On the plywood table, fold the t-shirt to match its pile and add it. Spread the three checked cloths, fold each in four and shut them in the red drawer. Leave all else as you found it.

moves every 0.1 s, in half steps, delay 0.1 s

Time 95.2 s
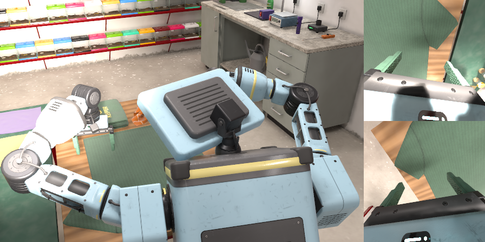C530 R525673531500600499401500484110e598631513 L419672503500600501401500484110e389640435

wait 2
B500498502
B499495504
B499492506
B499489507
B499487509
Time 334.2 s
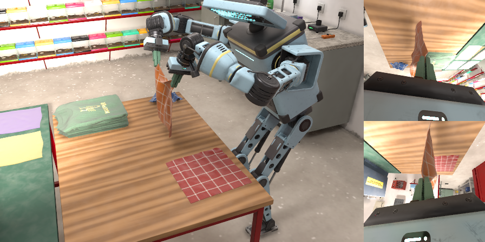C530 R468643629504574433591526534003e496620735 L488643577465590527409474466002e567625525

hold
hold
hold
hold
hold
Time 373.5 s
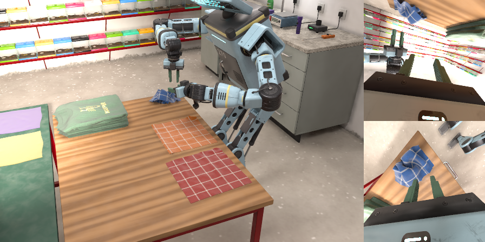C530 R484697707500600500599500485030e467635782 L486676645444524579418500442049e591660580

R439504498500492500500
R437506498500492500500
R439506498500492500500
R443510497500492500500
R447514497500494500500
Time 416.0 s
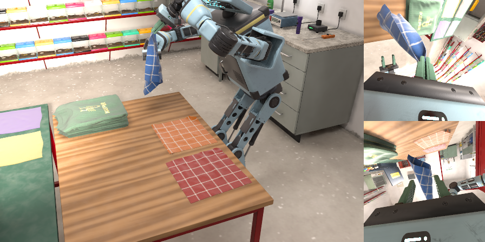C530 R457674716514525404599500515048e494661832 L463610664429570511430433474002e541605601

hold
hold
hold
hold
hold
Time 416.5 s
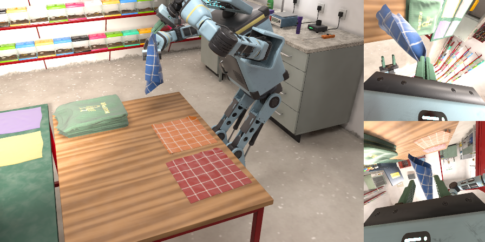C530 R457674716514525404599500515048e494661832 L463610664429570511430433474002e541605601

hold
hold
hold
hold
hold
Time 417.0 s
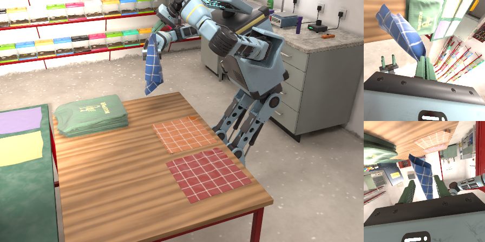C530 R457674716514525404599500515048e494661832 L463610664429570511430433474002e541605601

hold
hold
hold
hold
hold
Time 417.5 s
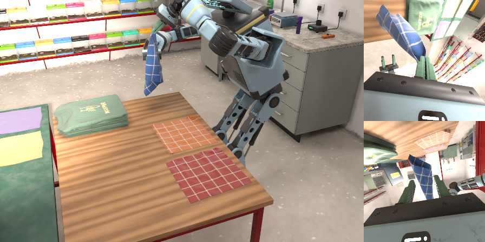C530 R457674716514525404599500515048e494661832 L463610664429570511430433474002e541605601

hold
hold
hold
hold
hold
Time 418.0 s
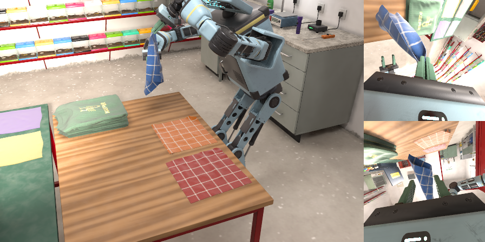C530 R457674716514525404599500515048e494661832 L463610664429570511430433474002e541605601

hold
hold
hold
hold
hold
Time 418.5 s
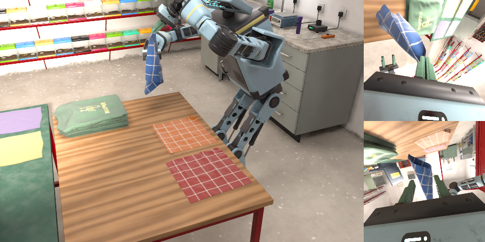C530 R457674716514525404599500515048e494661832 L463610664429570511430433474002e541605601

hold
hold
hold
hold
hold
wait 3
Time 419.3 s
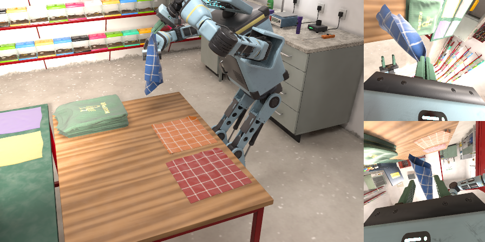C530 R457674716514525404599500515048e494661832 L463610664429570511430433474002e541605601

hold
hold
hold
hold
hold
hold
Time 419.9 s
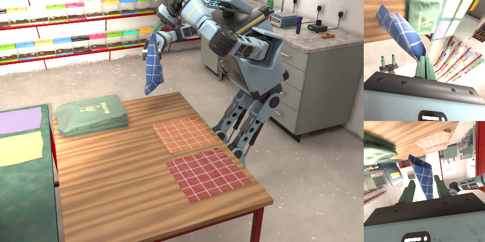C530 R457674716514525404599500515048e494661832 L463610664429570511430433474002e541605601

hold
hold
R500500500500502500500 L500500500502496500500
R502500500 L500500500504492497500
R506502497498504500500 L500500500505486495500
R510502496498506500500 L498502500509482494500
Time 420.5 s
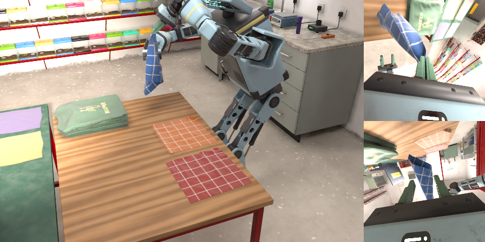C530 R458674716512524404599500513048e494661832 L463610664430571508430436468002e540605602

R510500496498506500500 L498502500511480494500
R510500496500506500500 L500502498511480492500
R509502494500506500500 L500500498511478492500
R507502495498508500500 L500500500511478492500
R508502497498508500500 L500502502511478492500
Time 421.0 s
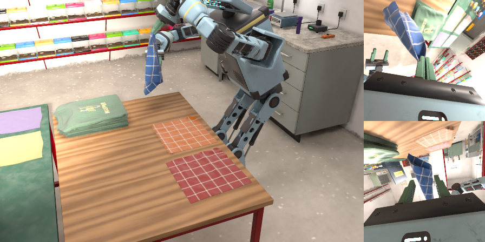C530 R460674714506523403600500506048e496660834 L463611664435576503434445449002e538603605

R510500496498506500500 L500502500511478492500e494484515
R509502494500506498500 L500500500511478492500
R511502494500506498500 L500500500511480492500
R510500496498506500500e501488506 L500502500513480492500
R510502496498506500500 L500502500513478492500
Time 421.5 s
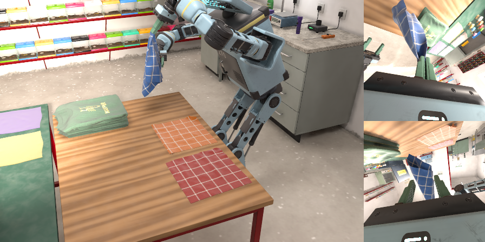C530 R463675713501522402600500501048e497659836 L463611664441580499442456431002e536600609

R507502495500508500500 L500500500511478492500
R509502494500508500500 L500500502511478492500
R509502494498506500500 L502502500511478492500
R509502494498506500500 L502502500511478492500
R509502494500508500500 L500502500512478496500
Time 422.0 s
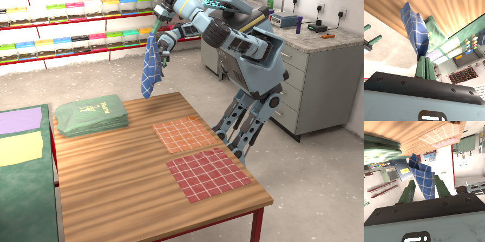C530 R465675712494521402600500494048e497657837 L463612664448585496455468416002e534599612

R509500494500508500500 L500500500510478500500
R509502494498506500500 L500500500511478502500
R511502492498506500500 L500500500511478502500
R511500490500506500500e481462493 L500502500509480503500
R509498492500504500500e477444494 L500502500507482503500
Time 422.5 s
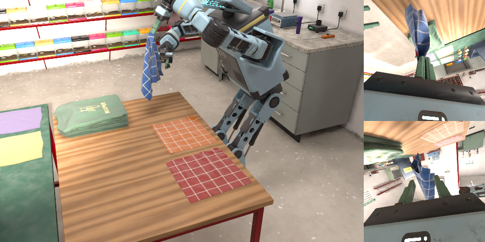C530 R468676710488520403599500487048e494651836 L463612664448585493474476406002e533599613

R508500497498504500500e476440492 L500500500509484503500
R508500497498506500500e478446488 L500500502509482503500
R509502494500506500500e479452485 L500500500511478502500
R509504494500508500500e481462485 L500502500511476502500
R511504494500508500500e485476484 L500502500511478502500
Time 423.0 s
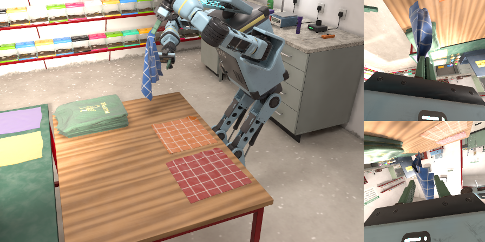C530 R470675708482519403598500482048e489637833 L463612664448585491492484402002e533599614

R511504494500506500500e488484486 L500504500511478502500
R509500492498506500500 L500500500511476502500
R511502492498508498500 L500502500511476502500
R509502492500508500497 L500500500511478502500e501492504
R511502494500506500500 L500502500511478502500
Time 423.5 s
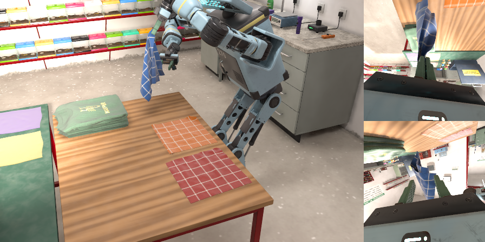C530 R473676707475518405597500475045e485634829 L463612664448585488514494401002e533598615

R509500494498506500500 L500502498509480503500
R507502495 L500502500506484501500
R505502495500502500500 L500500500504488501500
R502502500500502500500
hold
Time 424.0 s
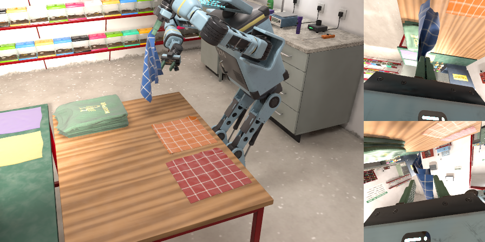C530 R474677706472518406596500471045e483634827 L463613664449585486527500404002e532598615

R500500500
hold
hold
hold
hold
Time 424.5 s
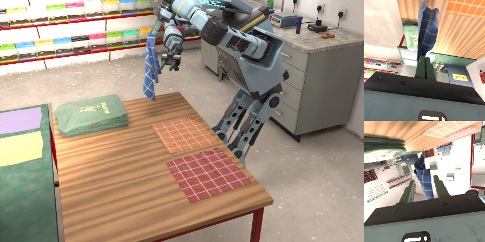C530 R474677706472517406596500471045e483634827 L463613664449585486526500404002e532598615

hold
hold
hold
hold
hold
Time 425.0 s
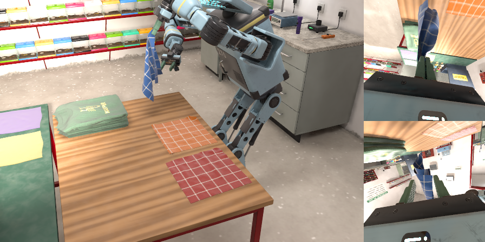C530 R474677706472517406596500471045e483634827 L463613664449585486526500404002e532598615

hold
hold
hold
hold
hold
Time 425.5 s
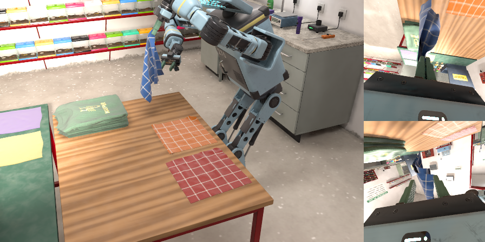C530 R474677706472517406596500471045e483634827 L463613664449585486526500404002e532598615

hold
hold
hold
hold
hold
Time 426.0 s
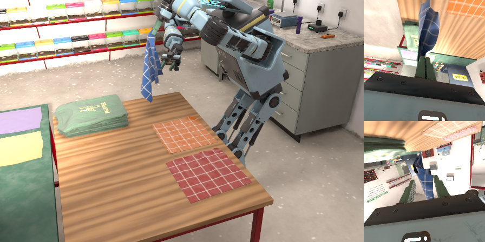C530 R474677706472517406596500471045e483634827 L463613664449585486526500404002e532598615

hold
hold
hold
hold
hold
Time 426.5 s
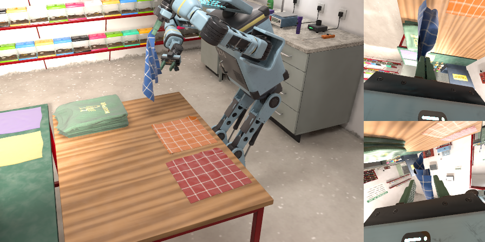C530 R474677706472517406596500471045e483634827 L463613664449585486526500404002e532598615

hold
hold
hold
hold
hold
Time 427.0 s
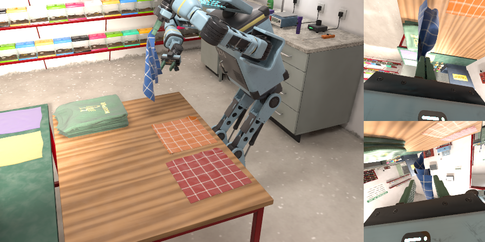C530 R474677706472517406596500471045e483634827 L463613664449585486526500404002e532598615

hold
hold
hold
hold
hold
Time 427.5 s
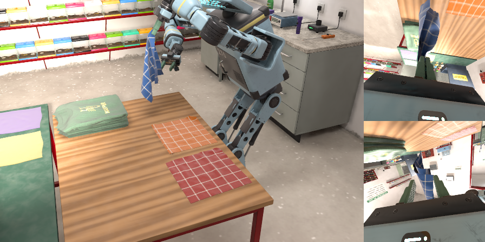C530 R474677706472517406596500471045e483634827 L463613664449585486526500404002e532598615

hold
hold
hold
R502498498500502500500 L500500500500496500500
R501496494498506500500 L498500500500494500500
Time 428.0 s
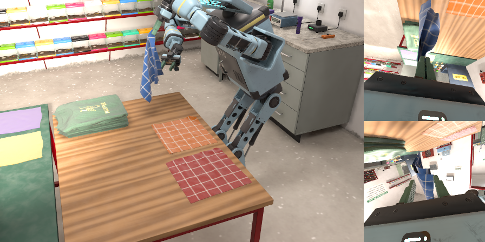C530 R474676705471517406596500471045e483633827 L463613664449585485527500404002e532598615

R502494489496510501500 L496500499500490500500
R504494487496512501500 L495500497500486500500
R506492485496514503500 L495500497500482500500e500484514
R503492483494516503497 L496500499500482500500
R503492483494516503500 L496500499500482500500
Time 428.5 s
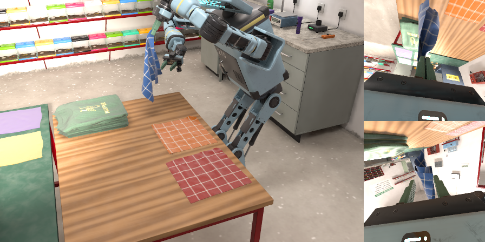C530 R475675702460513409591501460042e478635819 L462613664452585479540500408002e532595619

R505492483494516503500 L496500499500482500500
R505492483494516501500 L496500499500482500500e502484514
R503494481494516501500 L498498498500482500500
R503494481494516503500 L498498498500484502500
R505494481496516503500 L498500498500484500500
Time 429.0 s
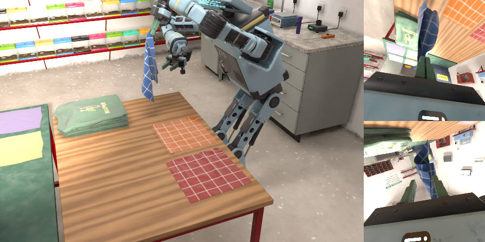C530 R476673697446508416584500446042e473639807 L461613664455585472554500416002e531592623

R503494481496516503500 L498500498500482500500e499486518
R503492481494516503497e486518441 L500500500500482500500
R503494481494516503500 L500500500500482500500
R501494480496518503500 L500500500500482500500e497490519
R498494478496518503500 L500500500500482500500
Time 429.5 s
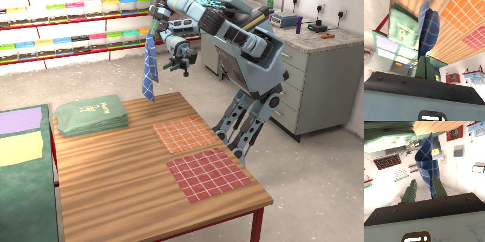C530 R477671692434504425575500434039e469645791 L460613663461585465567500426002e530590628

R498494478497516505500 L500500500498482500500e501488518
R498494476497516505500 L500500500498484500500
R496494476494516503500e504534451 L500498500500484500500
R496496478496516503500e507540458 L500500500500482500500e499492516
R497496480496516503500e510538462 L500500502500484500500
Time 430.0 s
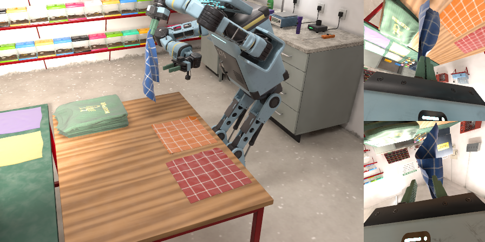C530 R476670685423499436564500423039e469653778 L460613663468585458578499438002e529587633

R497496484496512503500e509530470 L500498502500488502500e504486513
R500498488498508502500e507526483 L502502500500492500500
L502500500500496500500
L500500500
hold
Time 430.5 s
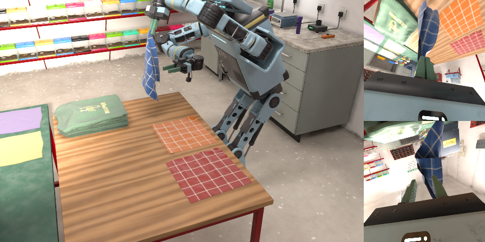C530 R476669683419497441559500419039e471658773 L461613663470585456582500443002e530586635

hold
hold
hold
hold
hold
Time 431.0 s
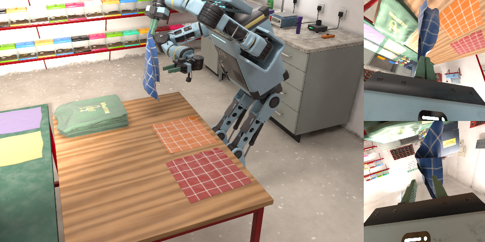C530 R476669683419497441559500419039e471658773 L461613663470585456582500443002e530586635

hold
hold
hold
hold
hold
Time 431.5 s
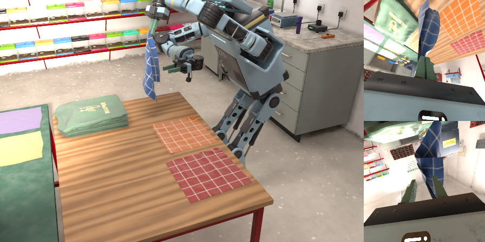C530 R476669683419497441559500419039e471658773 L461613663470585456582500443002e530586635

hold
hold
hold
hold
hold
